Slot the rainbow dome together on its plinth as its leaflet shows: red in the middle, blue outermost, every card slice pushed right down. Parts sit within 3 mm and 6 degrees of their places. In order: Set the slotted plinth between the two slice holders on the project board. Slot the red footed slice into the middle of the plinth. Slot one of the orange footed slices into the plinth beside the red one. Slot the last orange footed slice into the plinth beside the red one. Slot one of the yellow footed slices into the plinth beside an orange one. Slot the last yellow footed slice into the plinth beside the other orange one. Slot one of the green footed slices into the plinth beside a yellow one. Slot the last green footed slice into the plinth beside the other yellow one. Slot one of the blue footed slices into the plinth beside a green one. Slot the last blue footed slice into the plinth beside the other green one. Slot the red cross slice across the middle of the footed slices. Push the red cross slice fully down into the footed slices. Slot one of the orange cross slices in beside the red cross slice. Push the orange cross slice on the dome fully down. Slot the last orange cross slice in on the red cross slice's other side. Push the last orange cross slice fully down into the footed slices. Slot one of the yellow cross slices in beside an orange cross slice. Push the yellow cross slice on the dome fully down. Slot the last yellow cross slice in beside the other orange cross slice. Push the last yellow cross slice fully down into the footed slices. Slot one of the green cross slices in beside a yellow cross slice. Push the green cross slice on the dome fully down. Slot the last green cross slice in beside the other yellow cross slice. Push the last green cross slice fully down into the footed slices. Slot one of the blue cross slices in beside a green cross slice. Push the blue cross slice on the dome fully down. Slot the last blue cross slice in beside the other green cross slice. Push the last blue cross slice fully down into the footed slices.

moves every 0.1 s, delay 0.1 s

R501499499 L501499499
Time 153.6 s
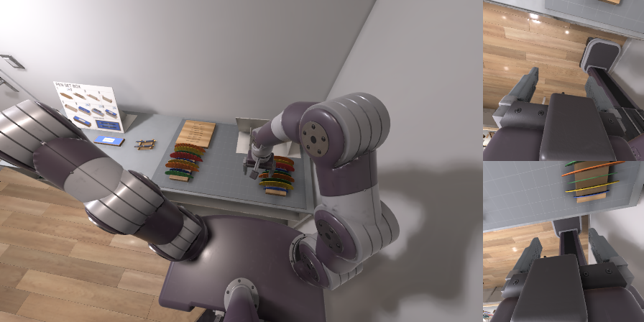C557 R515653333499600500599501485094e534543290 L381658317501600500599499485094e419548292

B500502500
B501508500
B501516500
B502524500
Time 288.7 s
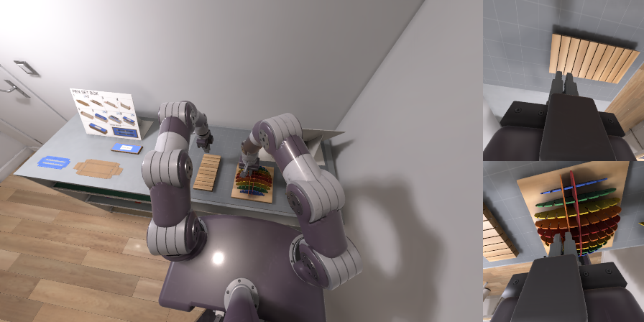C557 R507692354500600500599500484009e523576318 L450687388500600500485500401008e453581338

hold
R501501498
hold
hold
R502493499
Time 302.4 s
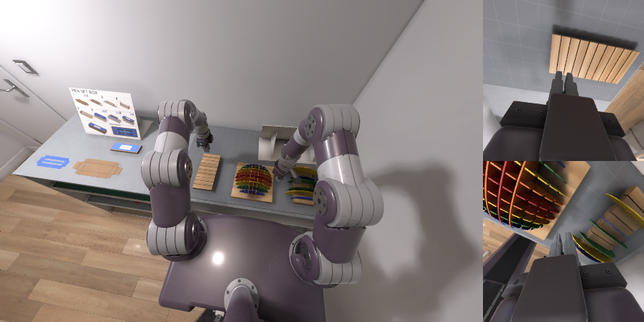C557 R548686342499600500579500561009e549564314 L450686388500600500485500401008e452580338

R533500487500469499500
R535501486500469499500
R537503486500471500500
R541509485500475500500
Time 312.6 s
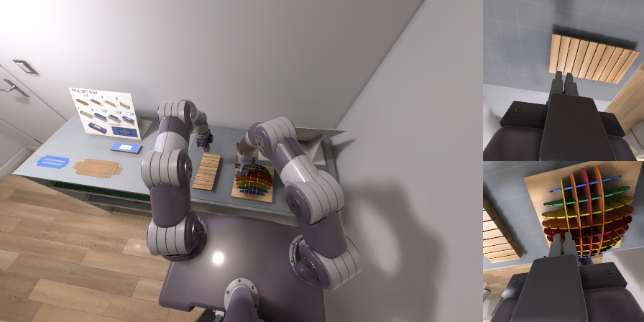C557 R502692355500600501599500484009e520578317 L450686388500600500485500401008e453580338

R502493499
R503486499500499500500
R511485500500493500500
R522490501500486500500
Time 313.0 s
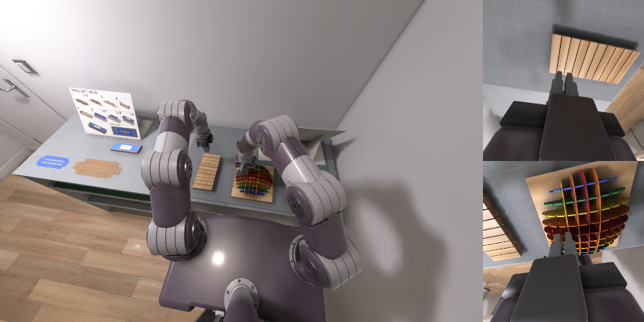C557 R503689354500600501599500485009e520576316 L450686388500600500485500401008e453580338

R535495502499479500500
R543497504499473500500
R548499505500469500500
R550499505500468500500
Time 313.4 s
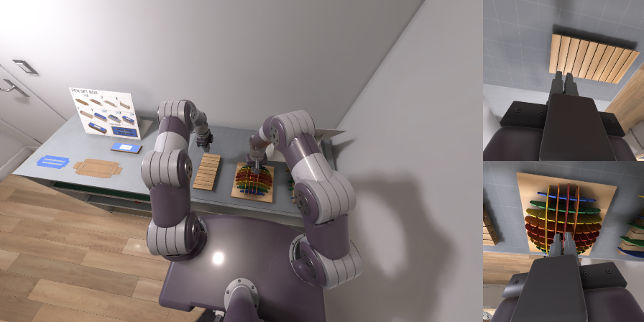C557 R518687356500600500598500519009e529573317 L450686388500600500485500401008e453580338

R550499505500468499500
R549499505500468499500
R550500505500468499500
R550500505500468499500
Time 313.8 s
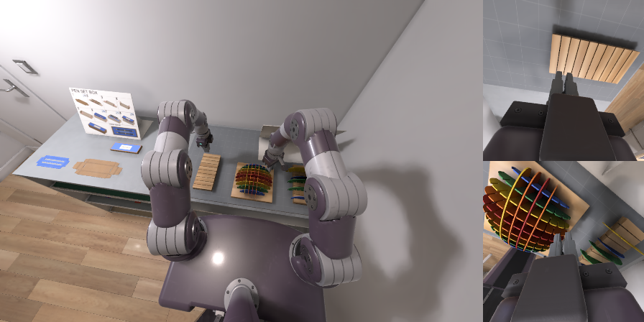C557 R539687359500600500579500562009e541572319 L450686388500600500485500401008e452580338

R550499505500468499500
R550499506500468499500
R552501506500470499500
R554504506500473499500
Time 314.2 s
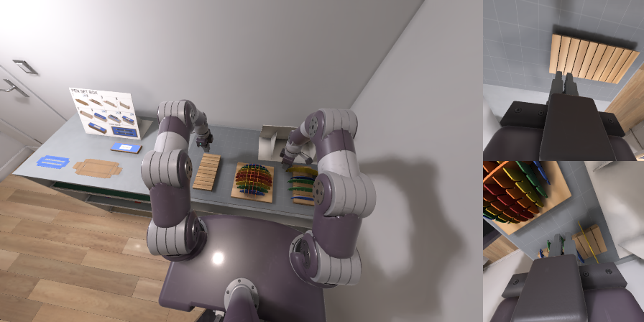C557 R560687362500600500543500590009e554573320 L450686388500600500485500401008e452580338

R555509505500480499500
R552511506501486499500
R543512505501492499500
R533510503
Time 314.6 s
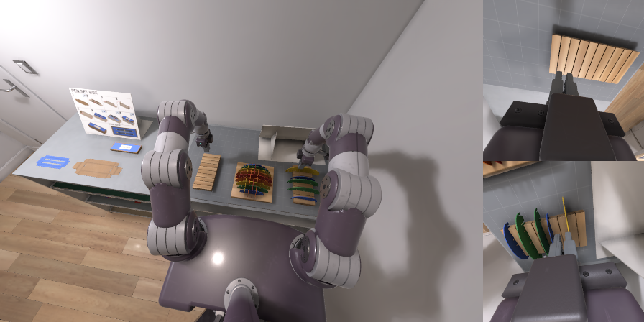C557 R579690364500600500518500598009e567578321 L450686388500600500485500401008e452580338

R521506502
R510503501
R503501499
hold
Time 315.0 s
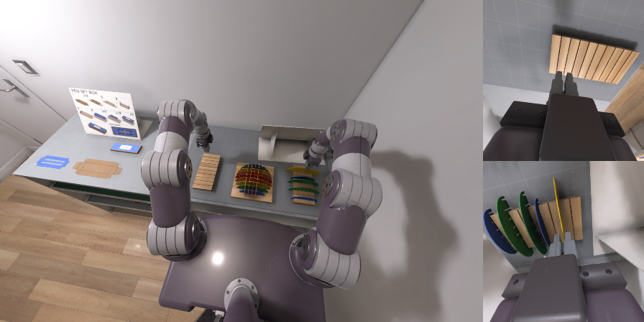C557 R589694365501600501516499599009e573583321 L450686388500600500485500401008e452580338

hold
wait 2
R499499499
hold
hold
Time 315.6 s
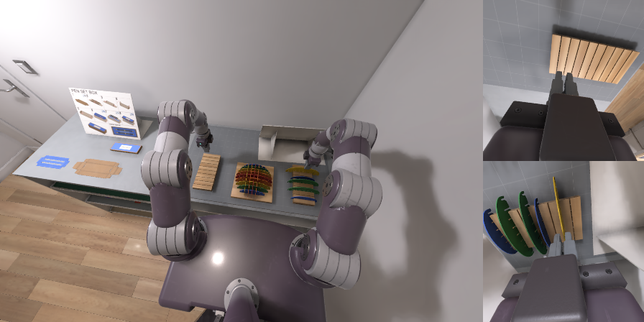C557 R589694365501600501516499599009e573583321 L450686388500600500485500401008e452580338

hold
R498504500500500501500
R497509500
R498509500
R499506499
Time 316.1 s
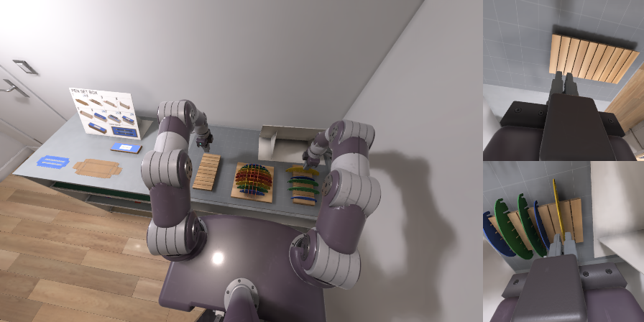C557 R588696365500600501516499599009e573585322 L450686388500600500485500401008e452580338

hold
R500500499
hold
hold
R500500499500500500491
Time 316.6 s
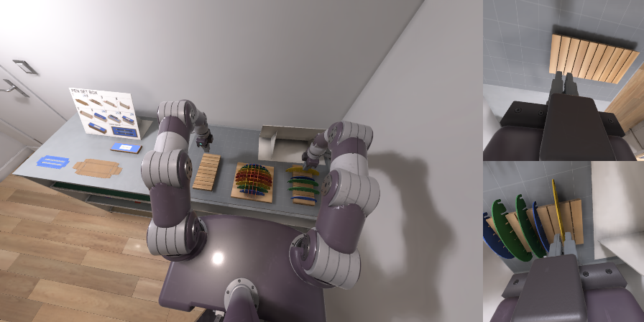C557 R588697366500600501516499599009e573586323 L450686388500600500485500401008e452580338

hold
R500498498
R500491498
R499482499
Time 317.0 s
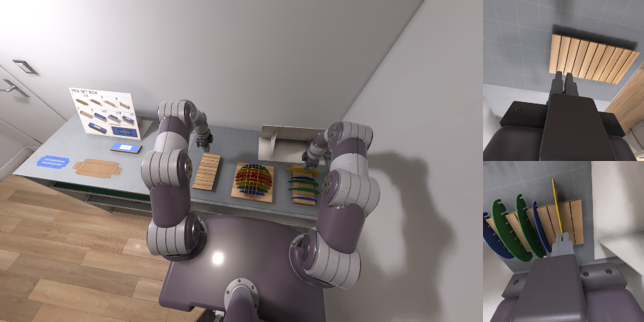C557 R588697366500600501516499599002e573586323 L450686388500600500485500401008e452580338

R495468500
R489458500
R480455498499505500500
R471460497499512500500
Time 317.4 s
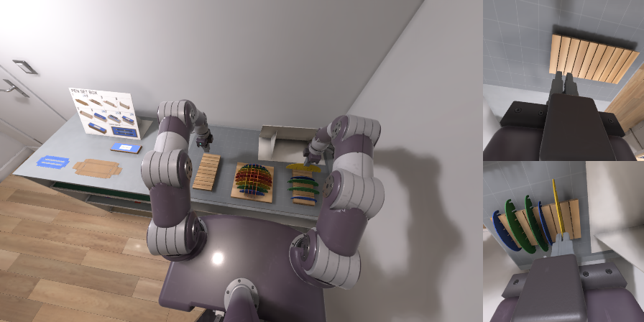C557 R586686366501600501516499599001e571577319 L450686388500600500485500401008e452580338

R465473494500520500500
R461487490500526501500
R460495488499530501500
R461498488499531501500
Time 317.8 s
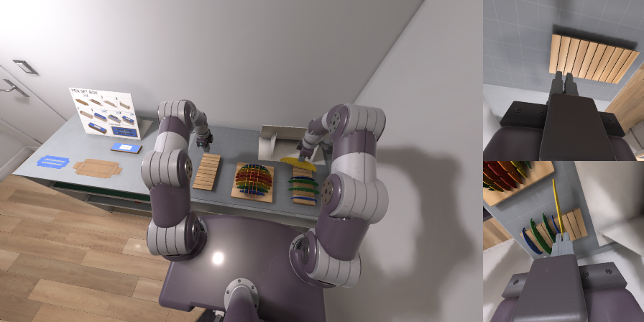C557 R573674364501600501541499591001e562566315 L450686388500600500485500401008e452580338

R461499488500531501500
R460500488500531501500
R460499488500531500500
R461499488499531500500
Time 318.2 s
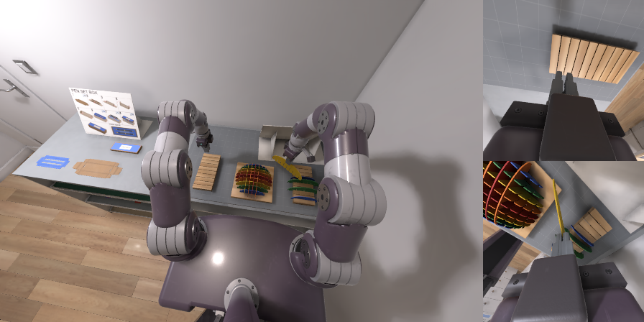C557 R556674359500600501577499564001e553563314 L450686388500600500485500401008e452580338

R461499488500531501500
R461500488500531501500
R462500488500531501500
R463500489500529501500
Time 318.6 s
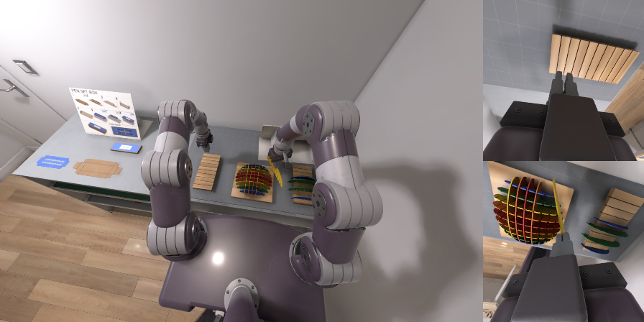C557 R539674355500600500597500524001e543561312 L450686388500600500485500401008e452580338

R469501490500524501500
R477503492500518501500
R487504495500511501500
R494504497500506501500
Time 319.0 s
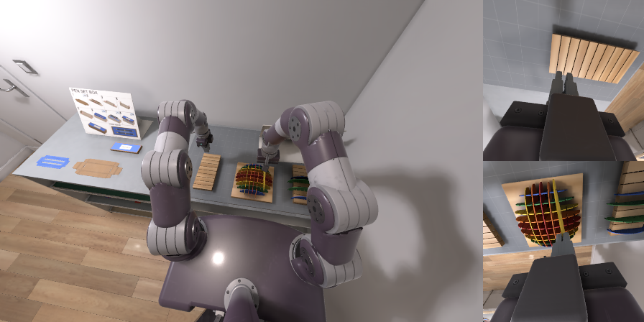C557 R527674351500600500599500489001e536561310 L450686388500600500485500401008e453580338

R498502498
hold
hold
hold
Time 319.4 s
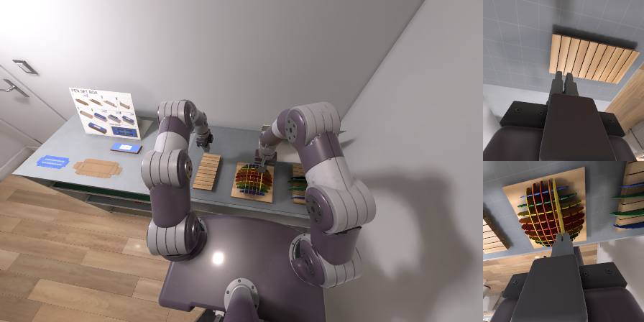C557 R524676351499600500599501484001e535562310 L450686388500600500485500401008e452580338

hold
hold
R502499499
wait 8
R501502498
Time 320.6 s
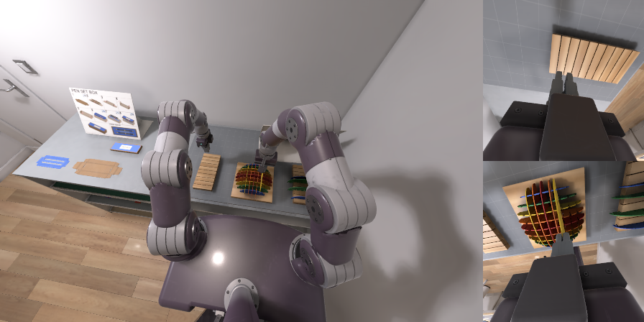C557 R525676351499600500599501484001e535562310 L450686388500600500485500401008e452580338

R502504498500500499500
R502507498
R501508498
R500510498
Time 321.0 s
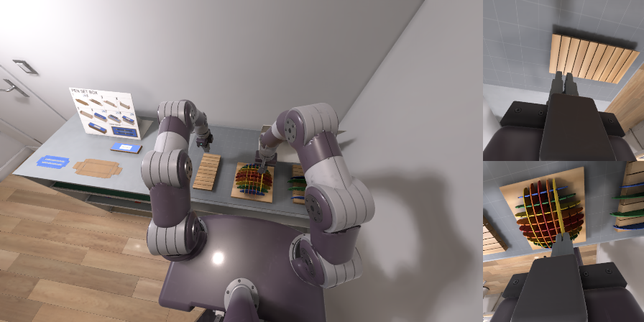C557 R525678351500600500599500484001e535563311 L450686388500600500485500401008e452580338

R500511498
R501512499
R501512499
R501512499
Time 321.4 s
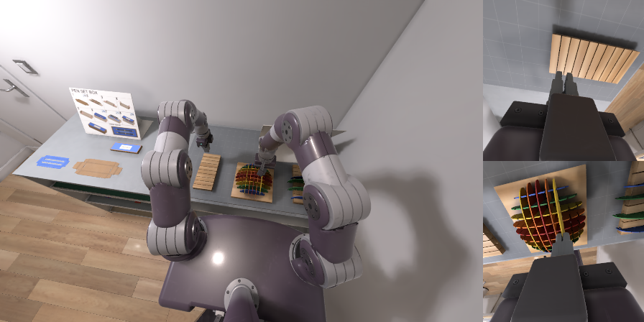C557 R525683351500600500599500484001e534566313 L450686388500600500485500401008e453580338

R500511499
R500511498
R501511499
R501509499
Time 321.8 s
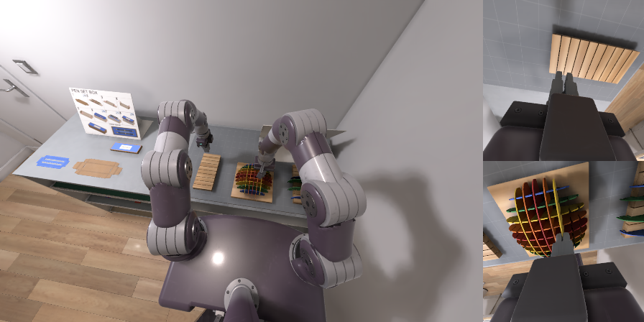C557 R525688350500600500599500484001e534570316 L450686388500600500485500401008e452580338

R501507499
R500503499
hold
hold
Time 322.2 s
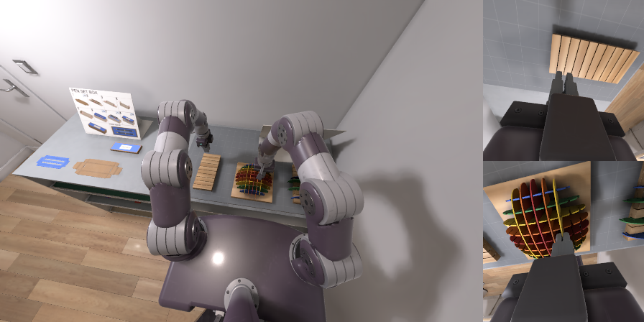C557 R525691351500600500599500484001e533573317 L450686388500600500485500401008e452580338

hold
R501499498501500500510
R501499499501500500508
hold
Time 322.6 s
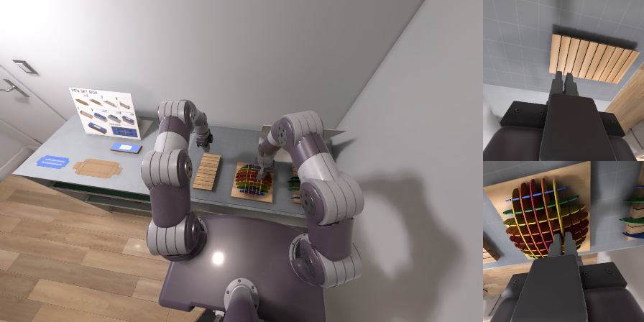C557 R525691350500600501599500484011e533573317 L450686388500600500485500401008e452580338

hold
hold
R500495498
R501492498
R507494498500500501500
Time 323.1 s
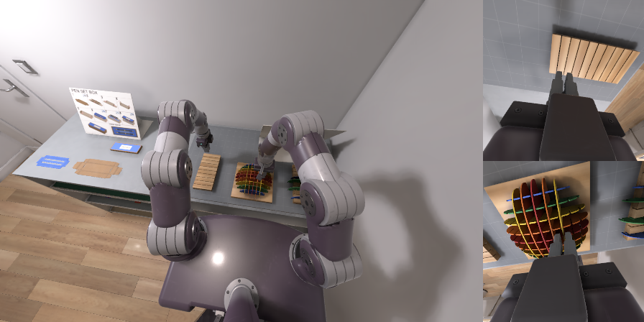C557 R525690350500600501599500484009e533572316 L450686388500600500485500401008e452580338

R512500498
R509505499
R504507499499500500500
R501506499
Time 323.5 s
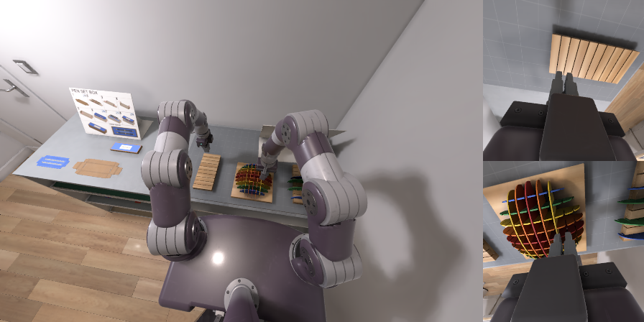C557 R528691350499600501599501484009e535571317 L450686388500600500485500401008e452580338

R500504499
hold
hold
hold
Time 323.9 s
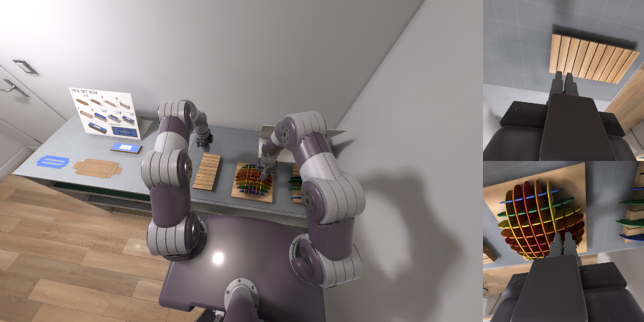C557 R528692350499600500599501484009e536573318 L450686388500600500485500401008e452580338

R501494498
R502487498500499500500
R505485498500495500500
R511489496500490500500
R519494494500482500500
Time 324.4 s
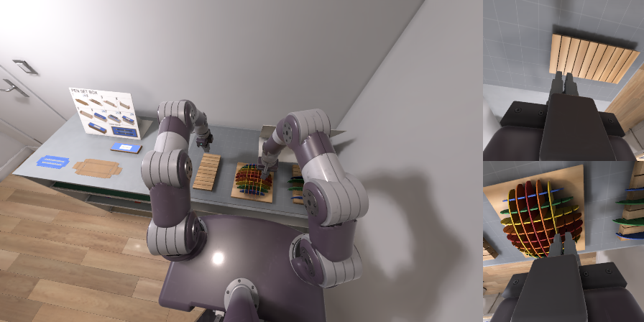C557 R529688350499600500599501487009e536570316 L450686388500600500485500401008e453580338

R525498492500475500500
R529499492500471500500
R531500491500469500500
R531500491500469500500
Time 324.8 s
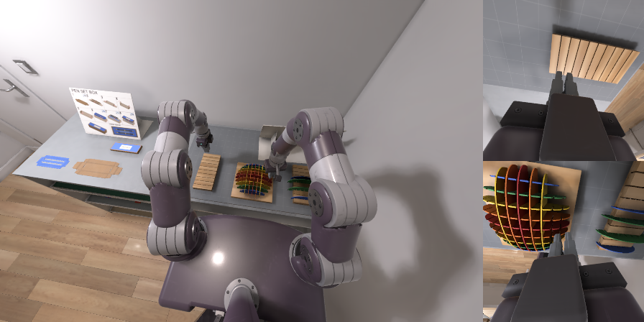C557 R538687348499600500598501520009e543567315 L450686388500600500485500401008e452580338

R530499491500469499500
R530499491500470499500
R530499491500470499500
R530499492500469500500
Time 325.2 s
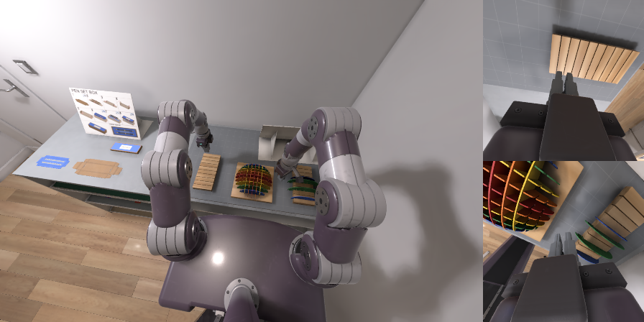C557 R550687345499600500583500556009e551566314 L450686388500600500485500401008e452580338

R530500491500469500500
R532501490500469499500
R534503490500471499500
R538509490500475499500
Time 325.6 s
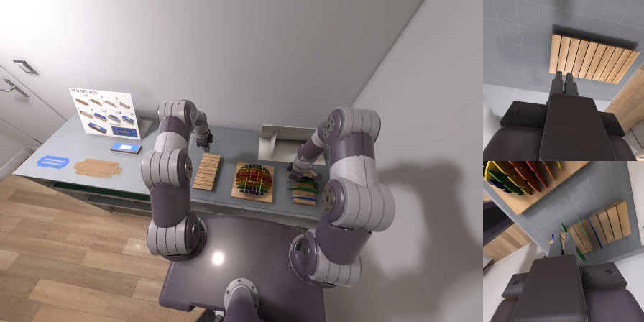C557 R564687341500600500545500589009e560566312 L450686388500600500485500401008e452580338

R541515489500480500500
R534516490500488500500
R525514493500494499500
R514509496
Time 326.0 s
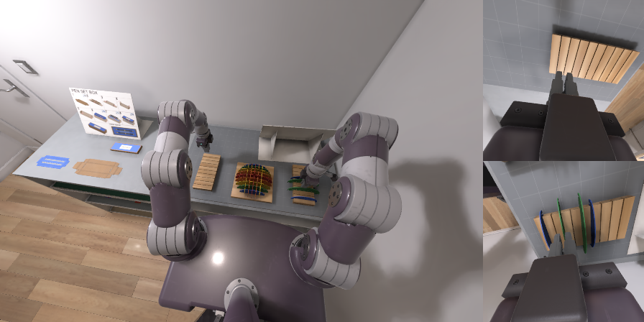C557 R580693337499600500517500599009e571570312 L450686388500600500485500401008e452580338

R507505497
hold
hold
hold
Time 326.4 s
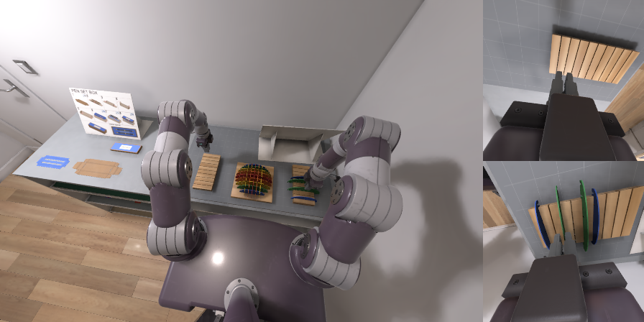C557 R584696336500600500515500599009e574573312 L450686388500600500485500401008e452580338

hold
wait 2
R499499499
hold
hold
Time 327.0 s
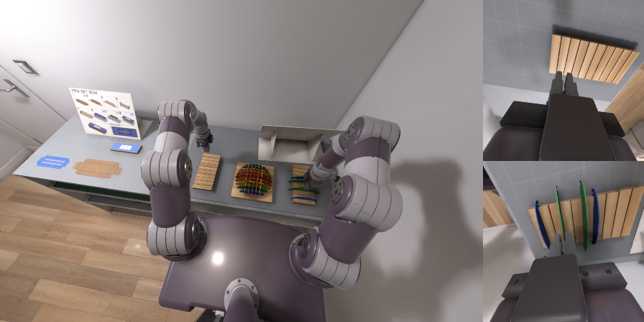C557 R584696336500600500515500599009e574573312 L450686388500600500485500401008e452580338

hold
R500504500501500500500
R499509500
R499509500
R500505499
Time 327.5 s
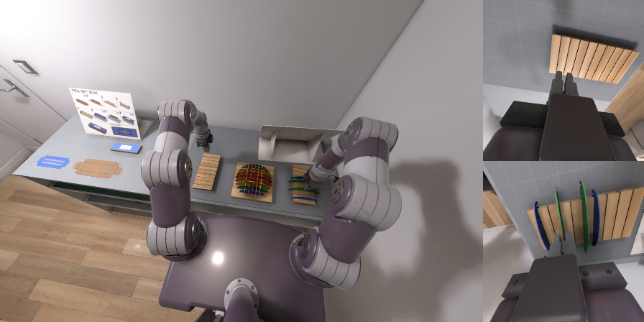C557 R584698336500600501516499599009e574575313 L450686388500600500485500401008e452580338

R500502499
hold
hold
R500499499
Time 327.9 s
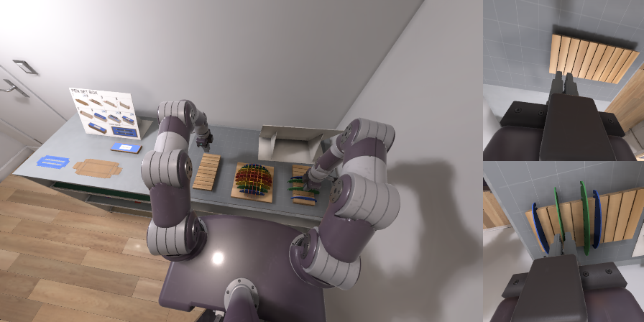C557 R584699336500600501515499599009e574576314 L450686388500600500485500401008e452580338

R500499499500500500491
hold
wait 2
R500498499
R500491499
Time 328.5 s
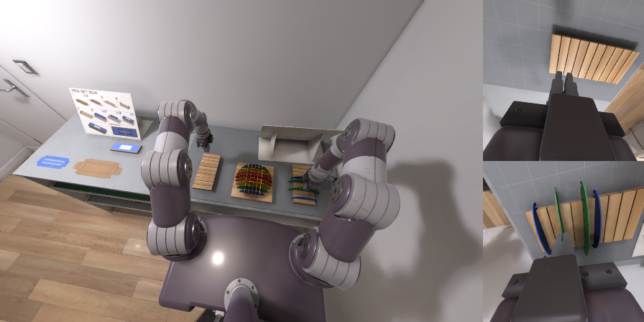C557 R584699336500600501515499599001e574576314 L450686388500600500485500401008e452580338

R499481499
R493468500
R485458501500501500500
R474457503500505500500
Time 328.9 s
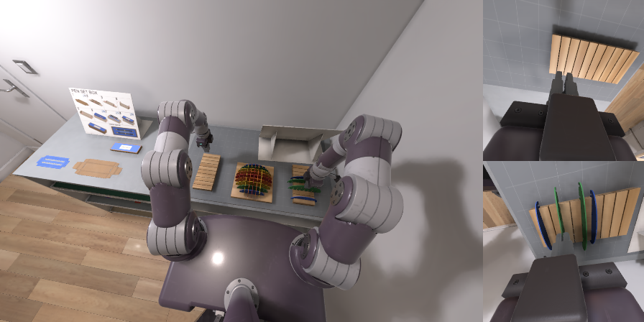C557 R582692336500600501515499599001e572570311 L450686388500600500485500401008e452580338

R465462505500510500500
R456474508500518500500
R451486510499525501500
R448495511499530501500
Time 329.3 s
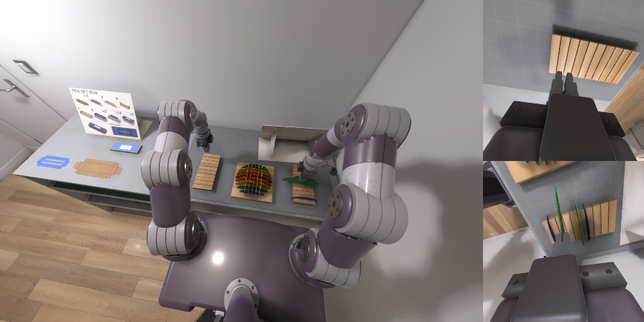C557 R569677339501600502530498595001e561558306 L450686388500600500485500401008e452580338

R447498511500532501500
R448500511501532501500
R448500511500531501500
R448500511500531502500
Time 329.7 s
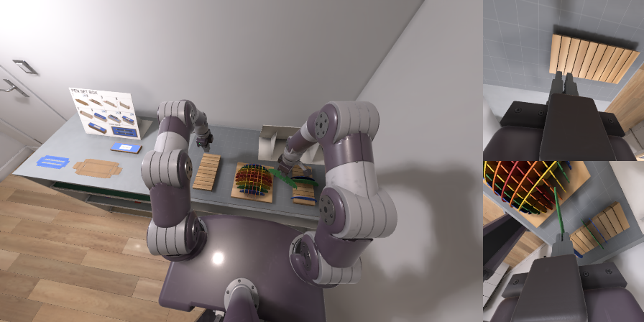C557 R550675343501600501564499577001e547558307 L450686388500600500485500401008e452580338

R447500511501532502500
R447499512501532501500
R447500511500532501500
R448500511501532502500
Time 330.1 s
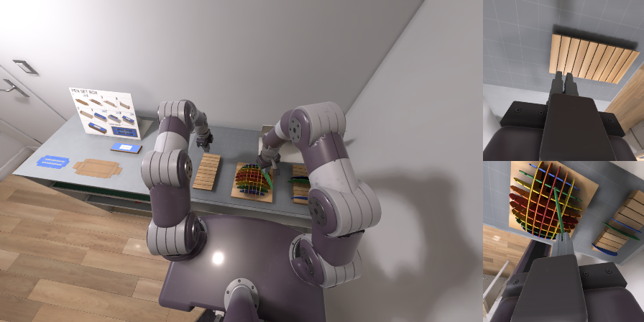C557 R525675349501600501594499535001e535561309 L450686388500600500485500401008e452580338

R450501511501530502500
R459504509501525501500
R470508506500519501500
R483508503500511501500
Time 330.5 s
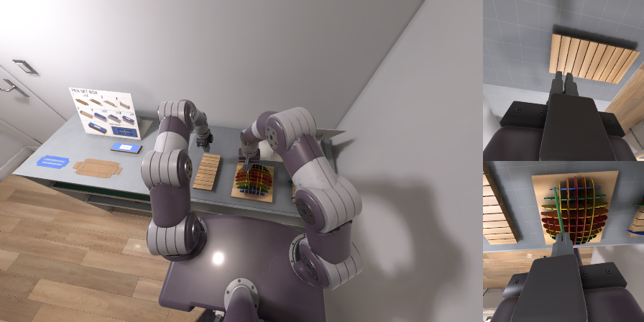C557 R505676354500600501600500494001e524566311 L450686388500600500485500401008e453580338

R494506500
R499503499501501501500
hold
hold
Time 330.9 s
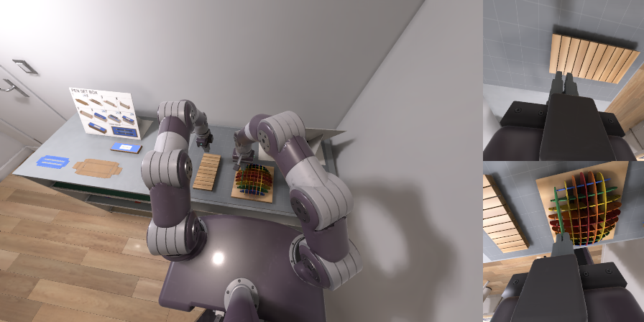C557 R500679355500600501599500484001e521570312 L450686388500600500485500401008e453580338

hold
hold
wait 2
R502499499
hold
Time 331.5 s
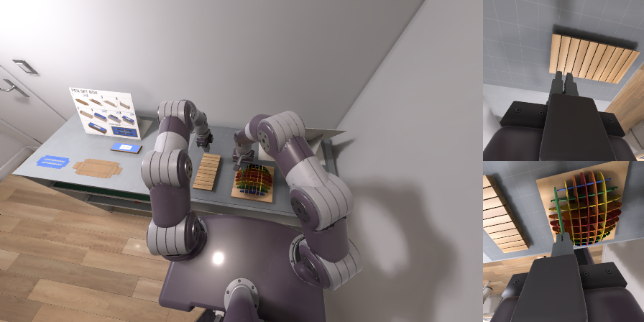C557 R500679355500600501599501484001e521570312 L450686388500600500485500401008e453580338

hold
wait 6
R501501498
R501503497
R501506497
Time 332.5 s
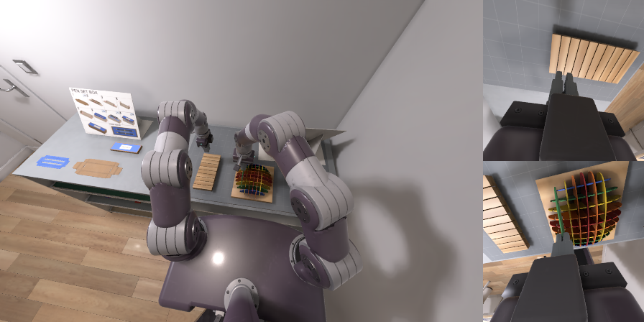C557 R500679355500600501599501484001e521570312 L450686388500600500485500401008e453580338

R501507498
R501508499
R501509499
R501510498
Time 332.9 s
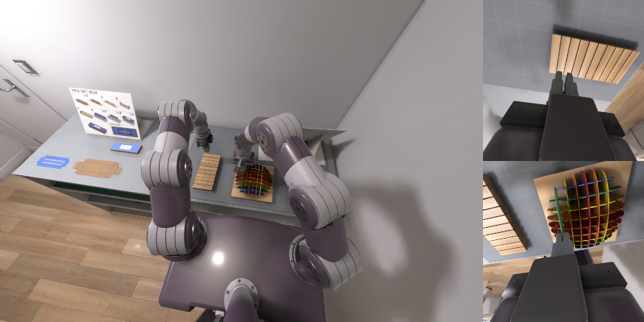C557 R500683355500600501599501484001e521572313 L450686388500600500485500401008e453580338

R500510499
R500510499
R501510499
R501510499
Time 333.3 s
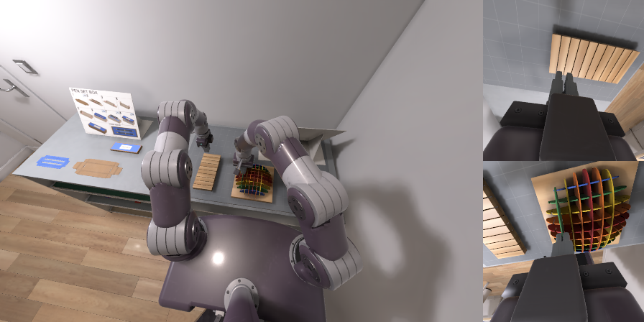C557 R500688355500600501599500484001e520575315 L450686388500600500485500401008e453580338

R501510499
R501508498
R501505499
R501502499
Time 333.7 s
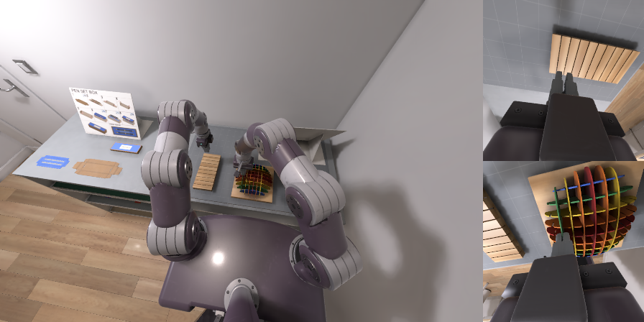C557 R500692355500600501599500484001e519578316 L450686388500600500485500401008e453580338

hold
hold
hold
hold
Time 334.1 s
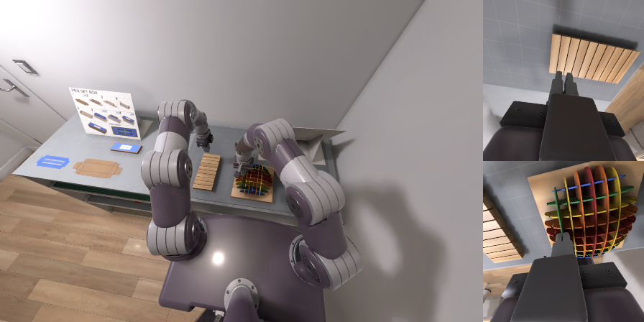C557 R500692355500600501599501484001e519579316 L450686388500600500485500401008e453580338

R500499499499500500510
R500499499499500500508
hold
Re500497503
R501497498
